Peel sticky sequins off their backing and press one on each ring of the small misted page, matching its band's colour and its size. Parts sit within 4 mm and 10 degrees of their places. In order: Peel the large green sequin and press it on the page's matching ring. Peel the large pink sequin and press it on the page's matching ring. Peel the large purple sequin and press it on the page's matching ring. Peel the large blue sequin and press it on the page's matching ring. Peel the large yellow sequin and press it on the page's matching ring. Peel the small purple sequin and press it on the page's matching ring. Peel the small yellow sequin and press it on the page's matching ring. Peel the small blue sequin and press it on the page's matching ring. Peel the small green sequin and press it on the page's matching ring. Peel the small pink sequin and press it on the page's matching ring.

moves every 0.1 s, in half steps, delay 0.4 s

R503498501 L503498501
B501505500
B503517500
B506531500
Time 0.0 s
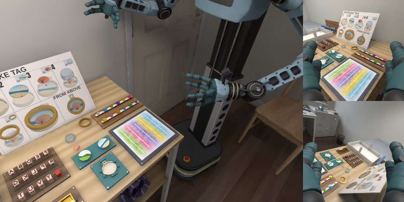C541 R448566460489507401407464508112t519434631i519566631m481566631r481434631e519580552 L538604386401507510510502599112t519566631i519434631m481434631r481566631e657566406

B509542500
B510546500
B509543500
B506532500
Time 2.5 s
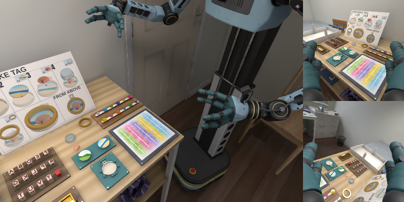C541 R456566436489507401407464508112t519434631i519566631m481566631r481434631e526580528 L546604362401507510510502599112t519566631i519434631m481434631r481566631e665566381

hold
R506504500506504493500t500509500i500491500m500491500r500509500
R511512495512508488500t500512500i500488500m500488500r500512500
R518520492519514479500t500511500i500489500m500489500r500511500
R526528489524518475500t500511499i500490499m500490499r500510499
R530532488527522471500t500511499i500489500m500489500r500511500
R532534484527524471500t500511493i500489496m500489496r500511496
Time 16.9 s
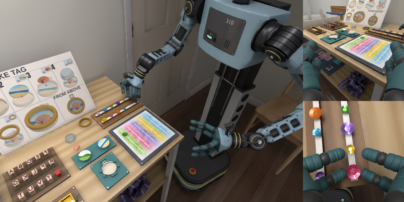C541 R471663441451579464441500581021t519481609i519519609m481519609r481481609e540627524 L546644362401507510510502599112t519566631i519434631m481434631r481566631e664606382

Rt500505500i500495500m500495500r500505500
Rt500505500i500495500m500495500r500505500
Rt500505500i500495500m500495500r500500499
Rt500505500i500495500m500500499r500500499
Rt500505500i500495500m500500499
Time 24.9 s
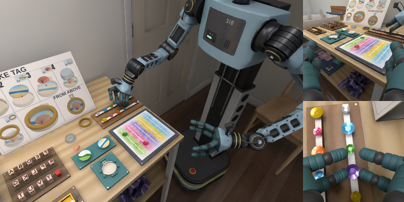C541 R457663427450578462439500580013t519486609i519514609m481515609r481485609e529627510 L546644362401507510510502599112t519566631i519434631m481434631r481566631e665606382

Rt500505500i500495500
Rt500501499i500499499m500498499r500501499
Rt500502498i500497497m500494497r500505498
Rt500501498i500498498m500495498r500504499
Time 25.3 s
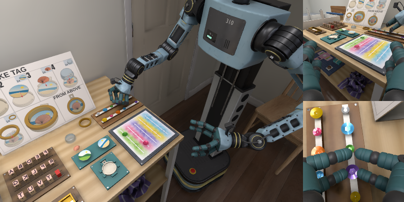C541 R456663428450578462439500580001t519492609i519509609m481513609r481484609e529627510 L546644362401507510510502599112t519566631i519434631m481434631r481566631e665606382

Rt500501499
Ri500498499
R501492502
R504484498
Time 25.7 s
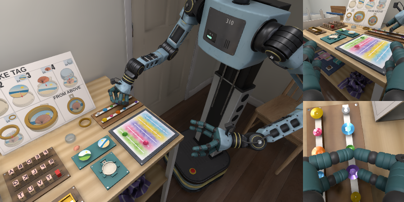C541 R456663427450578462439500580000t519494609i519507608m481513609r481484608e529627509 L546644362401507510510502599112t519566631i519434631m481434631r481566631e665606382

R516478482500496500500
R532478463500490500500
R553484435502482499500
R567492416501476497500
R577498403503472497500e500500452
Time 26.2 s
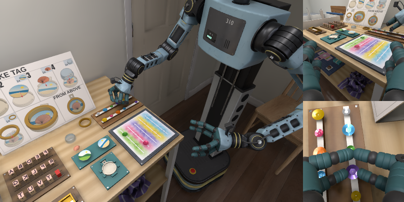C541 R457662427450578462439500579000t519494608i519507608m481513610r481484609e529626509 L546644362401507510510502599112t519566631i519434631m481434631r481566631e665606382

R580500400501470497500e498498449
R582498399501470497500e499496446
R582500401501472497500e504494442
R582502401501472497500e504492438
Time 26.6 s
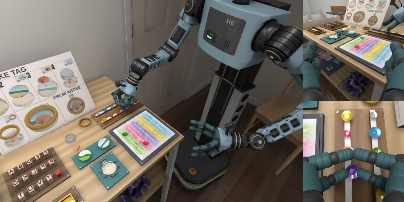C541 R466660416455579458431500573000t519494608i519507608m481513610r481484610e530627505 L546644362401507510510502599112t519566631i519434631m481434631r481566631e665606382

R581504404501472497500
R571510416501474497500
R555512434501480497500
R534518462500488500500
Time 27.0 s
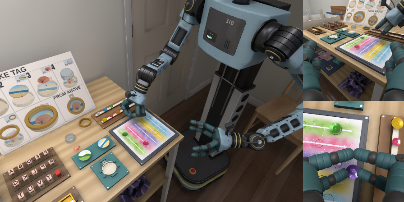C541 R480660398464580452420500560000t519494608i519507608m481513610r481484610e530626495 L546644362401507510510502599112t519566631i519434631m481434631r481566631e665606382

R517520484
hold
R501508502
hold
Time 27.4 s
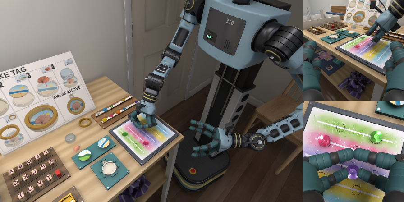C541 R492662384472581449413500548000t519494608i519507608m481513610r481484610e531625485 L546644362401507510510502599112t519566631i519434631m481434631r481566631e665606382

R499500503
hold
hold
hold
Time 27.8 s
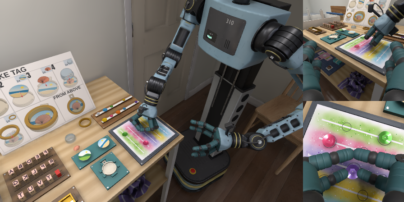C541 R493664383472581448412500547000t519494608i519507608m481513610r481484610e532625484 L546644362401507510510502599112t519566631i519434631m481434631r481566631e665606382

R499502503
R498506501
R498508501
R498508501
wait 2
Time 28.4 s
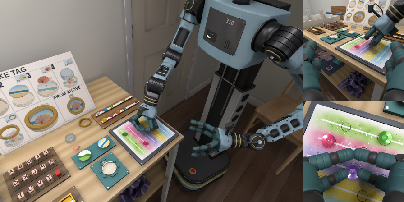C541 R493665383472581448412500547000t519494608i519507608m481513610r481484610e532625484 L546644362401507510510502599112t519566631i519434631m481434631r481566631e665606382

hold
hold
R501502502t500498500i500501500m500498499r500502499
Rt500492500i500507500m500503499r500500499
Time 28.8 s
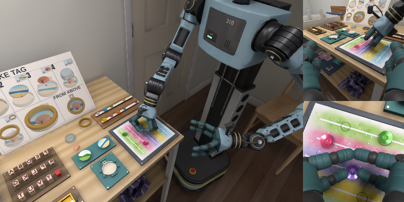C541 R493665383472581448412500547000t519494608i519507608m481513610r481484609e532625484 L546644362401507510510502599112t519566631i519434631m481434631r481566631e665606382

R501498502t500489501i500511501m500505500r500498500
R499486503t500490501m500506500r500497500
R496472506
R481464517498504501500t500498500i500503500m500502500
R458468530498510501500
R429478547498518501500e476496525
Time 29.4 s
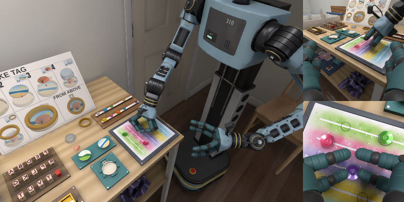C541 R493666382472581449412500547009t519487609i519512609m481515609r481484609e532625483 L546644362401507510510502599112t519566631i519434631m481434631r481566631e665606382

R407490562496524502500
R395496572497526503500
R390498574497526503500
R390498574497528503500
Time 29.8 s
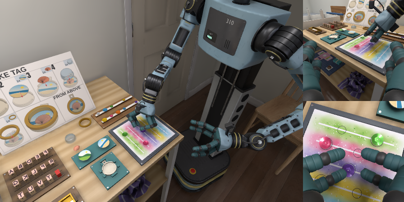C541 R490661384471581449413500549020t519481609i519518609m481519609r481481609e531625485 L546644362401507510510502599112t519566631i519434631m481434631r481566631e665606382

R388498575495528504500
R389498576497528503500e471488523
R392500573497528503500e469486519
R408502564497524503500e473486513
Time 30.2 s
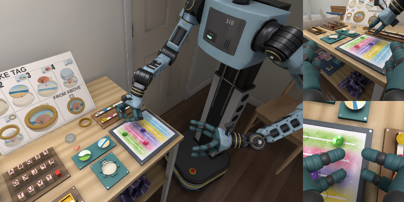C541 R472660395463580452421500561021t519482609i519518609m481519609r481481609e527624490 L546644362401507510510502599112t519566631i519434631m481434631r481566631e665606382

R426504552497520503500
R457514533
R481520517
R496518506501502502500
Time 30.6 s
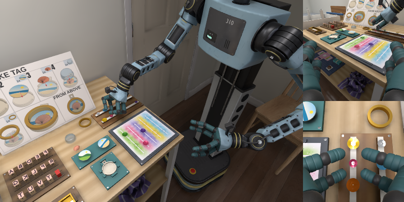C541 R453660407455578457431500573021t519482609i519518609m481519609r481481609e522622493 L546644362401507510510502599112t519566631i519434631m481434631r481566631e665606382

hold
hold
hold
hold
